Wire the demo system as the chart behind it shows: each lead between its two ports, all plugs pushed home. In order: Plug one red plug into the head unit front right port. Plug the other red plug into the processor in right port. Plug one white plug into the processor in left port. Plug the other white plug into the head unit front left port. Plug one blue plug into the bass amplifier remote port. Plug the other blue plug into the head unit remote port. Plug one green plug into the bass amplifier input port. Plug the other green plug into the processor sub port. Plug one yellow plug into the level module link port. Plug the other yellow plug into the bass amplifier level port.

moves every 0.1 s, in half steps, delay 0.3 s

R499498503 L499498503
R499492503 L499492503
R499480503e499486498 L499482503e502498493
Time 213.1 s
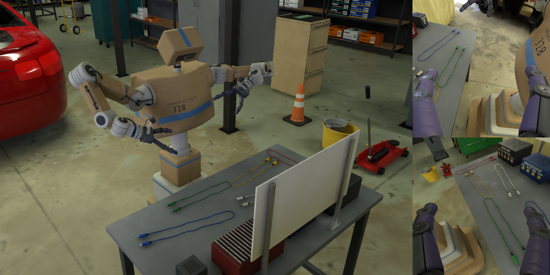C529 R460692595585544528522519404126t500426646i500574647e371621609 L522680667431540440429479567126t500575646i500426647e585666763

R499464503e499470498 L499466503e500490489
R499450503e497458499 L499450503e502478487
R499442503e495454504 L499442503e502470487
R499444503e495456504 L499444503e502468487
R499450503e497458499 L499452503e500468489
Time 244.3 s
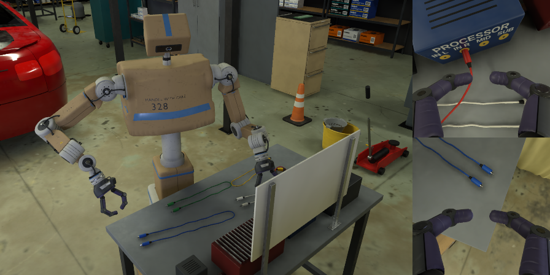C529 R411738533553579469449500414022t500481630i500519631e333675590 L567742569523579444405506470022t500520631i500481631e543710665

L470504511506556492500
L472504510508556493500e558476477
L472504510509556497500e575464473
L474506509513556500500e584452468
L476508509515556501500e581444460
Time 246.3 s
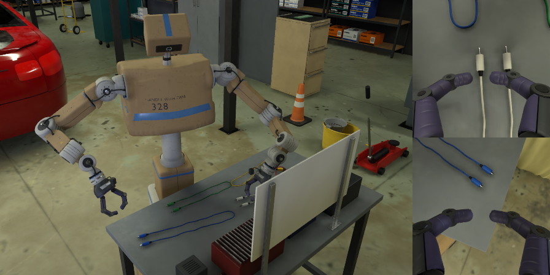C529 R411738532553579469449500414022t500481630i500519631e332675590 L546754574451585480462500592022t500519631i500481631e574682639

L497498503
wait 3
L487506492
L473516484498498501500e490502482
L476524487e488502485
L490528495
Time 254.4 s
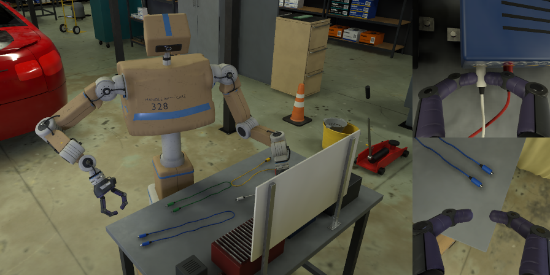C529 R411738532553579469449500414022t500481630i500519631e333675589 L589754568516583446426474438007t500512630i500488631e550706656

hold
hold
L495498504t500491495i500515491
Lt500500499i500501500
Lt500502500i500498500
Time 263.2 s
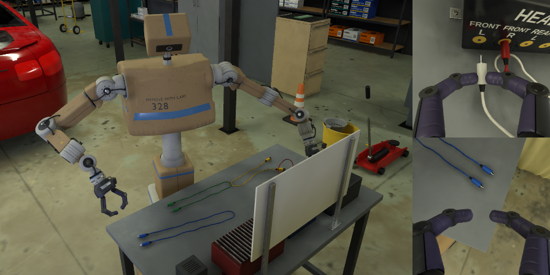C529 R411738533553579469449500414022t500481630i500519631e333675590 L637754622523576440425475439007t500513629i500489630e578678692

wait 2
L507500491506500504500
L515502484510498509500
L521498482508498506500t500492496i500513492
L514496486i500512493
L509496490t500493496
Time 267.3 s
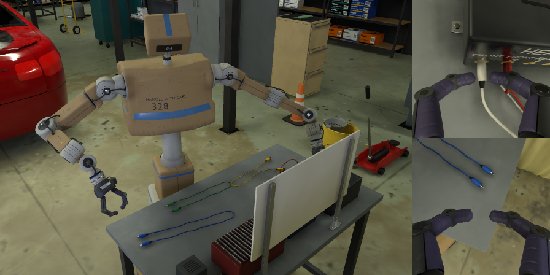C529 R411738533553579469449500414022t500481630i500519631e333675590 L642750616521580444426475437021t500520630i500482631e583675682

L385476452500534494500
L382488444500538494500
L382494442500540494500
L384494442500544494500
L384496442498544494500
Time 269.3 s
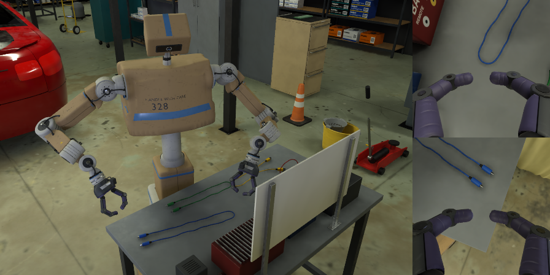C529 R411738532553579469449500414022t500481630i500519631e333675590 L528741562464584459423498563022t500520630i500481631e569689641

L444496475499510498500
L470496487
hold
hold
hold
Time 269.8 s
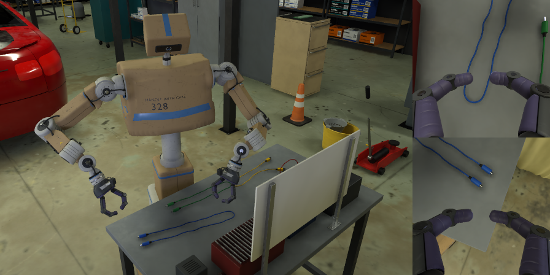C529 R411738532553579469449500414022t500481630i500519631e333675590 L510741553461585465433500574022t500520630i500481631e559687626

hold
hold
L503498503
hold
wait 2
B502497496
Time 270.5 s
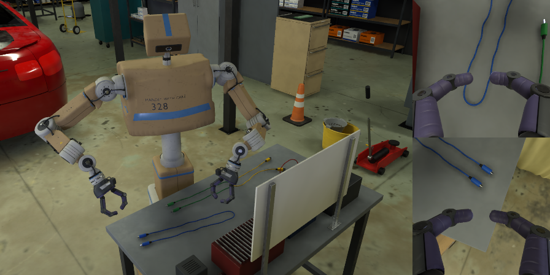C529 R411738532553579469449500414022t500481630i500519631e333675590 L510741553461585465433500574022t500520630i500481631e559687626

B506488483
B511475466
B515463451
B519454440
B521450433
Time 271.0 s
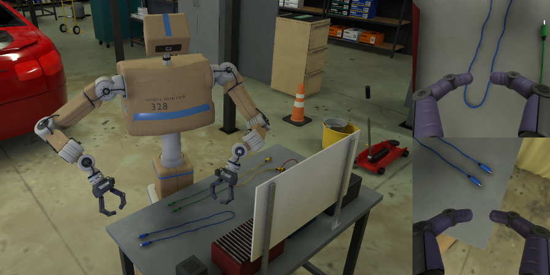C529 R406738532551579467446500416022t500481630i500519631e326675592 L506741549459585466435500576022t500520630i500481631e553687617

B521448431
B519453437
B516462449
B512474465
B506487482
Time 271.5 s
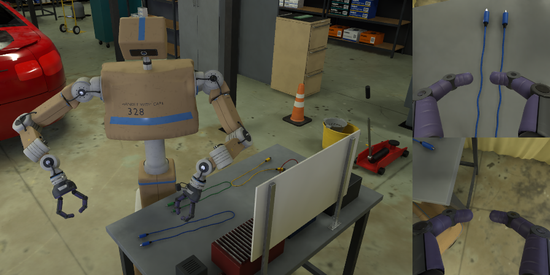C529 R360738528543579457429500430022t500481630i500519631e296674606 L461741523453585476453500589022t500520630i500481631e523687579

hold
hold
hold
hold
R498500501 L490514495
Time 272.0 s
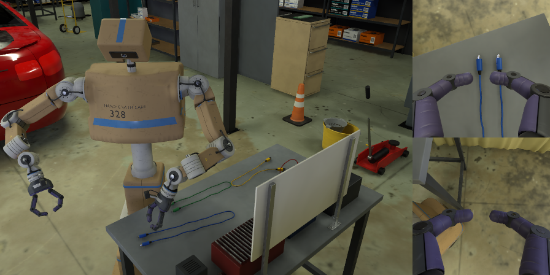C529 R343738531539579453423500436022t500481630i500519631e288675611 L444741517451585480461500592022t500520630i500481631e514687570

L488534491
L486550490
L483554487500498500500
R501496502 L481556488
L485554493
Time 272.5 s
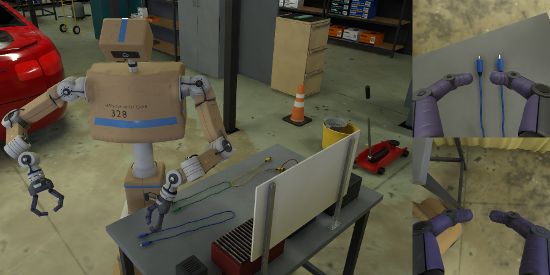C529 R343738531539579453423500436022t500481630i500519631e288675611 L441745515451585480461499592022t500520630i500481631e510689570

L492544496
L499534498
L503520497
L504512494
L506508494
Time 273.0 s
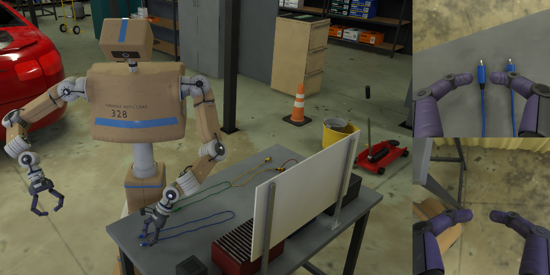C529 R343738531539579453423500436022t500481630i500519631e288675611 L437759512451585480461499592022t500520630i500481631e504691570

L506510498
L503506501
hold
hold
Lt500494500i500505500
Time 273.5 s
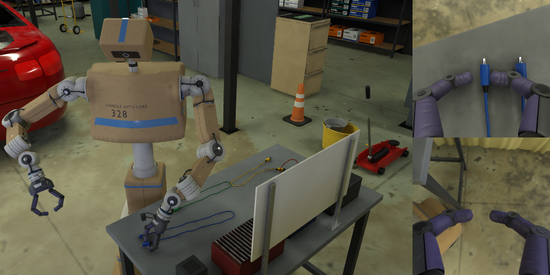C529 R343738531539579453423500436022t500481630i500519631e288675611 L438763511451585480460499592021t500520630i500481630e503691569

hold
hold
Lt500497501i500504501
Lt500501501i500501501
Lt500497497i500509495
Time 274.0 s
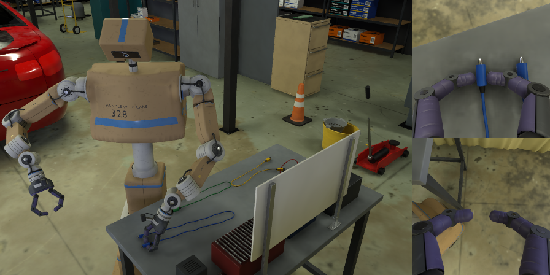C529 R343738531539579453423500436022t500481630i500519631e288675611 L438763511452585480460500592012t500514629i500486630e502691569

Lt500491493i500518488
Lt500485489i500524482
L503494501498500501500t500489493i500518488
L503480501t500491495i500515492
L503464503498498501500t500494497i500511495
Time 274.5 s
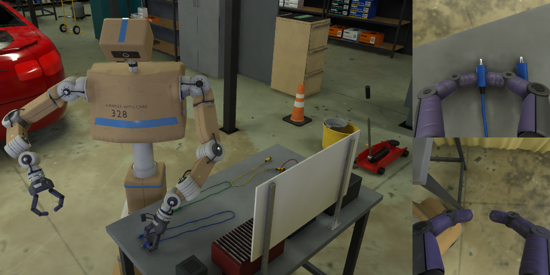C529 R343738531539579453423500436022t500481630i500519631e288675611 L438763511452585480460499592008t500513628i500488629e502691569

L506446504496490499500
L512436509494482500500
L535436515490470501500t500492496i500512493
L559442522488462502500t500491495i500515491e567518551
L580458529487456505500t500489494i500517489
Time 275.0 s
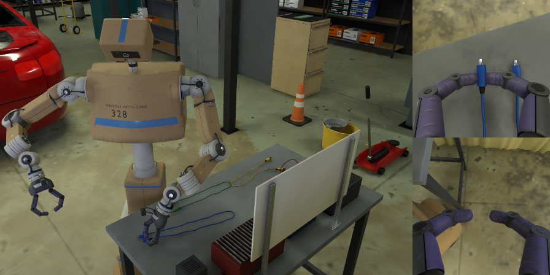C529 R343738531539579453423500436022t500481630i500519631e288675611 L439754511453584474455503589008t500513629i500488630e507692572

L589472530485454505500t500488493i500520487
L594486530486450507500t500486491i500522485
L592492531488448508500t500485490i500524483
L591496529490448508500i500524482
L591498529491448510500t500483490i500525482
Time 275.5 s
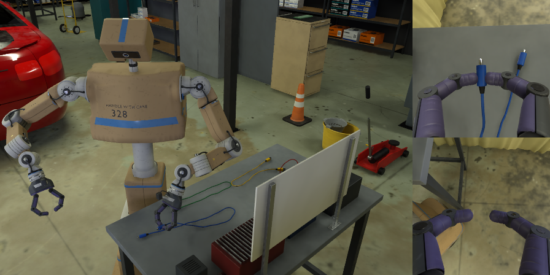C529 R343738531539579453423500436022t500481630i500519631e288675611 L459744517465578448424509565008t500513629i500488630e526697590

L590500527493448509500e541490574
L590500527495448510500
L590500527499446509500
L590500527501446510500i500526480
L592498527505446509500
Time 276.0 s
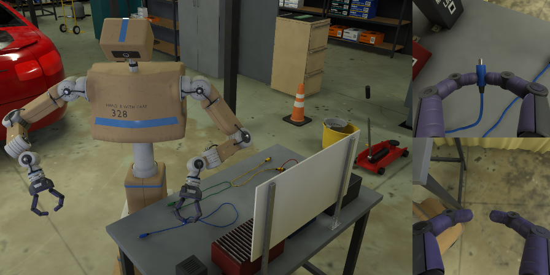C529 R343738531539579453423500436022t500481630i500519631e288675611 L481743523486573433403504525007t500512630i500488631e537696611

L592498525507448508500
L591500523508448506500e484514538
L593500522512448504500e444542552
L595506523515450505500e414558550
L600512524516452503500e420546526
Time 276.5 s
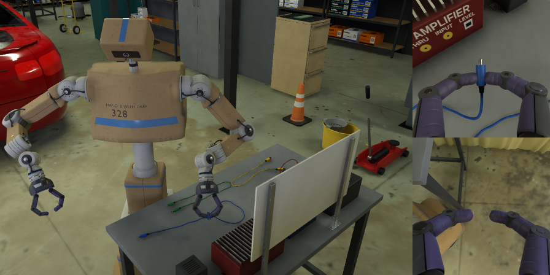C529 R343738531539579453423500436022t500481630i500519631e288675610 L505743530511576436402496479007t500512630i500488631e539695622

L591524518515454501500
L578534510513460502500
L556542503511472500500
L529542498506484498500
L512526498
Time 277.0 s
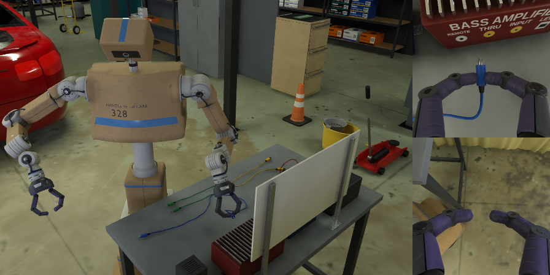C529 R343738531539579453423500436022t500481630i500519631e288675610 L528749535530584454419498442007t500512630i500488631e523705628

hold
Lt500485490i500525482
L499498503t500489493i500520487
L502498499501500502500t500493495i500515491
L512498485506500504500t500493496i500514492
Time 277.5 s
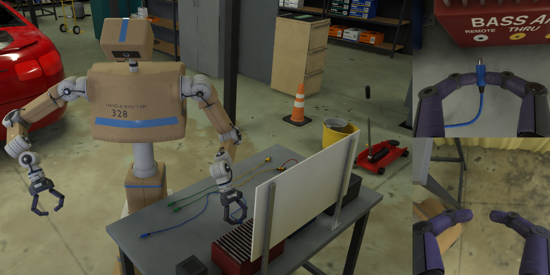C529 R343738531539579453423500436022t500481630i500519631e288675610 L531755534534584459423500436007t500512630i500488631e526704625

L518498474510500509500
L518498474509500507500
L513498483
L512498492500500500500
L511498494
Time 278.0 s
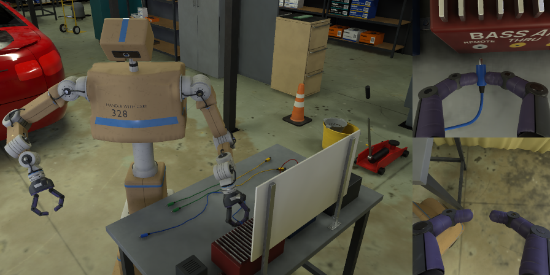C529 R343738531539579453423500436022t500481630i500519631e288675610 L534755530530588463423500436007t500512630i500488631e516708619

L509498495
L508496493
Lt500492495i500515491
Lt500490494i500517489
Lt500488493i500520487
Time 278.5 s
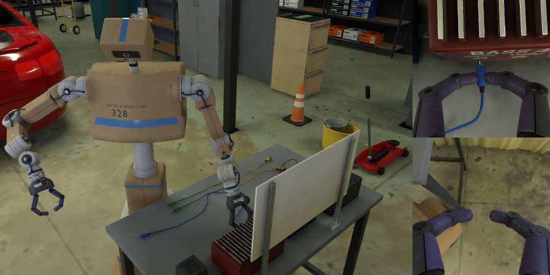C529 R343738531539579453423500436022t500481630i500519631e288675610 L536755528530588463423500436007t500512630i500488631e515708617

Lt500487491i500522484
Lt500485490i500524482
L503496497t500484489i500526480
L506496494
L507494491
L511492488
L512492487
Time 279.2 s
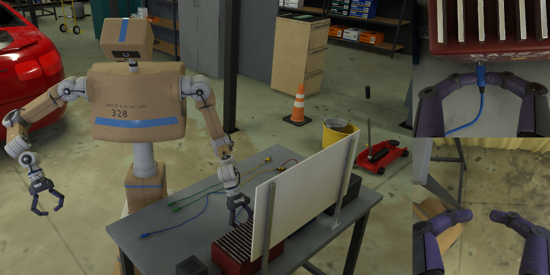C529 R343738531539579453423500436022t500481630i500519631e288675610 L537755528530588464423500436007t500512630i500488631e515708616

L514492485
L514492485
hold
L507492491
L503496497
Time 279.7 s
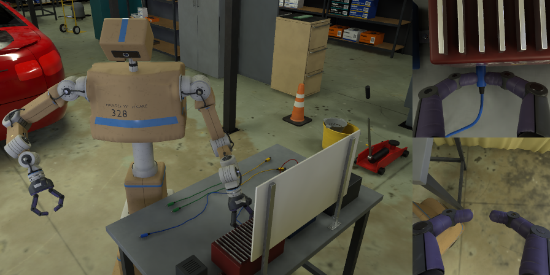C529 R343738531539579453423500436022t500481630i500519631e288675610 L538755526530588464423500437007t500512630i500488631e515708614

L499496503
hold
L499498503
hold
hold
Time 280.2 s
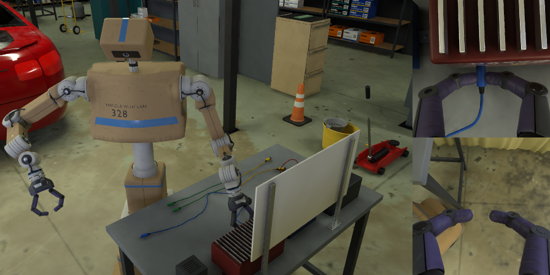C529 R344738530539579453423500436022t500481630i500519631e288675610 L538755526530588463423500436007t500512630i500488631e515708615

hold
hold
L497496503
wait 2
L499498503t500488491i500521486
Lt500496497i500508496
L499496503t500501500i500499500
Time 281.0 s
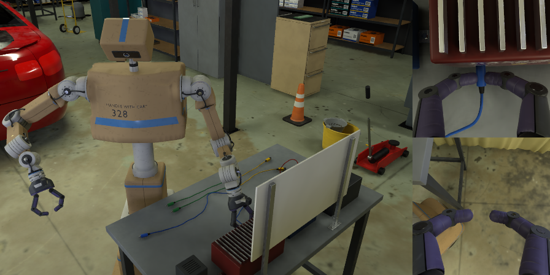C529 R344738531539579453423500436022t500481630i500519631e288675611 L538755526530588463423500436007t500512630i500488631e515708615

L497492503t500503500i500497500
L493474509t500505500i500495500
L484456514498502501500t500507500i500494499
L455448516494508502500t500505500
L422450513489516504500i500498500
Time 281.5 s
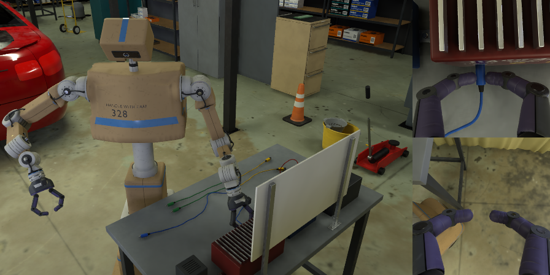C529 R343738531539579453423500436022t500481630i500519631e288675611 L537753527530588463423500437013t500515630i500485631e514709616

L397464509484524503500
L389480505482532502500
L386492502482540502500
L392498500484544502500e546486522
L398502500485546499500
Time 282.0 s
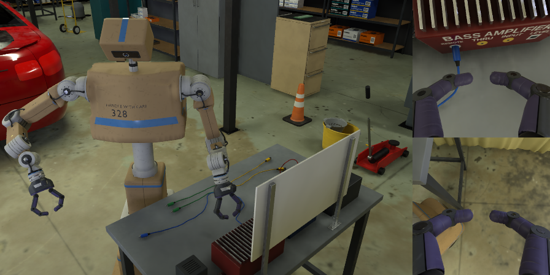C529 R343738531539579453423500436022t500481630i500519631e288675611 L516743529521584450414492450022t500520630i500481631e511710624

L401504503489550498500
L407504501490552497500
L410504502492554494500e493504492
L416502502495554491500e495504479
L422502500497554491500e490506465
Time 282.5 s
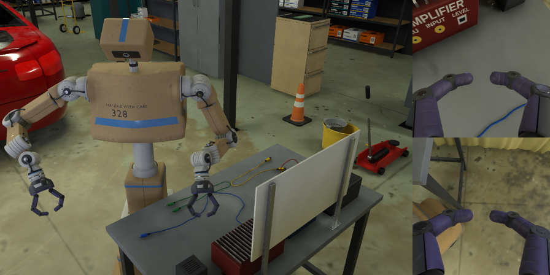C529 R343738531539579453423500436022t500481630i500519631e288675610 L490742528499577436401490490022t500520630i500481631e521706626

L423502498499554492500e483506451
L427502496501554491500e482504436
L431502497504554492500
L432504499506556492500
L434506498507554491500
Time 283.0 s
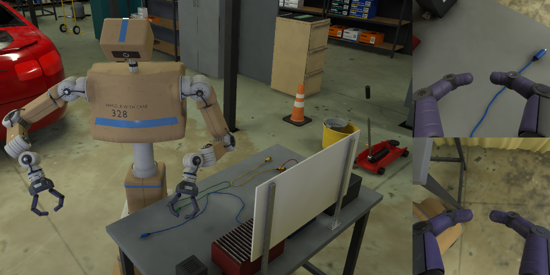C529 R343738531539579453423500436022t500481630i500519631e288675610 L469743528476577440407499536022t500520630i500481631e518707616

L434508498507554491500
L431510497510556492500
L435514498511554494500e476472409
L441522495509548495500e484466419
L454530497507542495500
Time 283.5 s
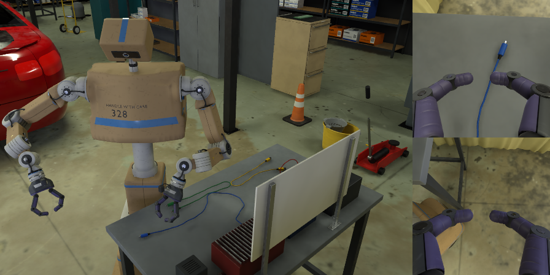C529 R343738531539579453423500436022t500481630i500519631e288675611 L450745528458582460434503575022t500520630i500481631e511705596

L473536497506532498500
L489536498502518499500
L498522501500508500500
hold
L503498501
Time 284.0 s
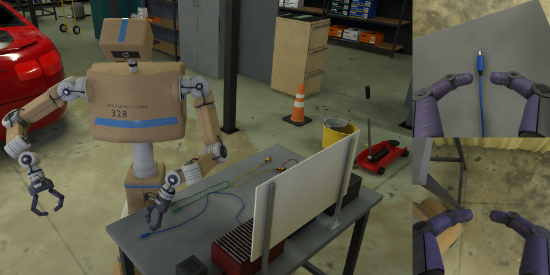C529 R343738531539579453423500436022t500481630i500519631e288675611 L439753527451585480462500593022t500520630i500481631e507700583

hold
L500500500
L490508495
L481520490
L481526490501498502500
L488530496
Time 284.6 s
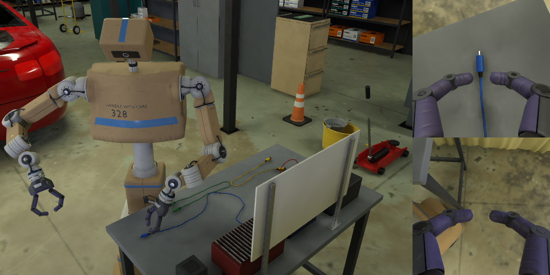C529 R343738531539579453423500436022t500481630i500519631e288675611 L438756526451585480463500593022t500520630i500481631e506700583

L496526499
L501518502
L501508502
hold
L501500504
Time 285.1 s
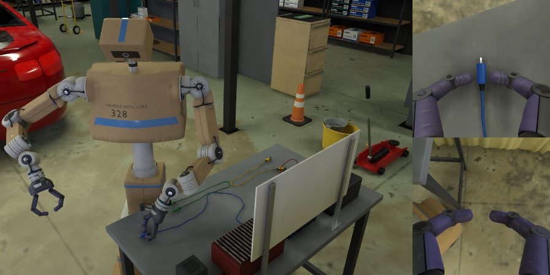C529 R343738531539579453423500436022t500481630i500519631e288675611 L435763524451585480463500593022t500520630i500481631e503701582

hold
Lt500494500i500505500
hold
hold
Lt500497501i500504501
Li500504501
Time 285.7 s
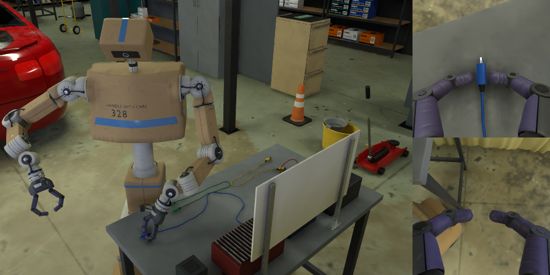C529 R343738531539579453423500436022t500481630i500519631e288675611 L435763524451585480462500593014t500515629i500485630e503701583

Lt500500499i500505498
Lt500493494i500514491
Lt500487490i500522484
L503496501
L503480501t500489494i500517490
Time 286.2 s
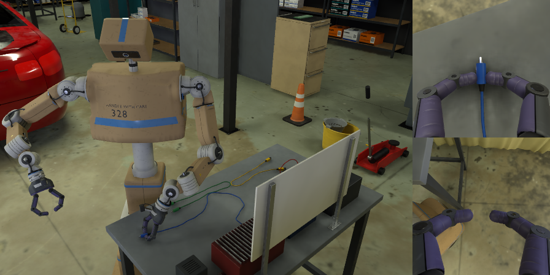C529 R343738531539579453423500436022t500481630i500519631e288675611 L435763524451585480462500593008t500514629i500489630e503701583

L503462501t500493497i500512494
L506440504501494502500i500511495
L518430508499488504500t500491495i500514492
L549430523501480508500t500490494i500516490
L581442537501476510500t500488493i500519488e574502542
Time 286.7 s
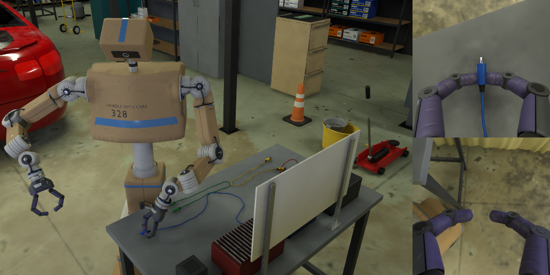C529 R343738531539579453423500436022t500481630i500519631e288675611 L435757525451584479461500592008t500513629i500489630e503701582

L607460549502472512500t500487492i500521486e595500564
L619476555505468513500t500485490i500523483
L622488556505466515500i500524482
L619494555505464513500t500483489i500525482
L624498556507462513500
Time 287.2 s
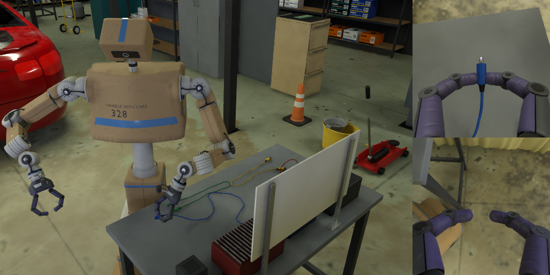C529 R343738531539579453423500436022t500481630i500519631e288675611 L456744533450580469441495581007t500513629i500489630e522701596

L624498556507462513500
L624498556506462511500
L621498554507462508500e535454611
L619498553508460506500
L617500554508460506500
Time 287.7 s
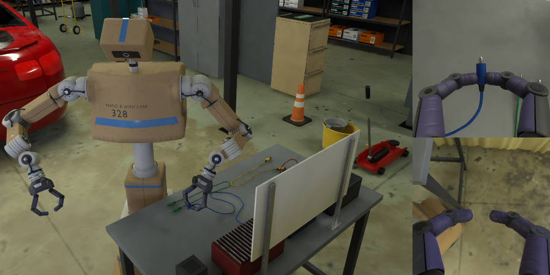C529 R343738531539579453423500436022t500481630i500519631e288675611 L486743547453577457420484557007t500512629i500488630e541693626

L619498553508460504500
L619498553509460501500
L619498553510460499500
L619498555509458497500e486474556
L618498551509458495500e469502545
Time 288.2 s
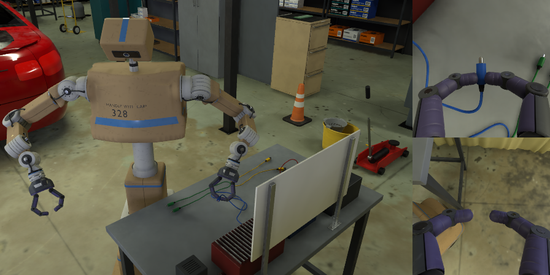C529 R343738531539579453423500436022t500481630i500519631e288675610 L517743560466579449406476526007t500512629i500488630e544682649

L619500555510458492500e468508535
L619498555509460490500e470512523
L617498554509462488500e479506518
L619498555507460489500
L619500555506460487500
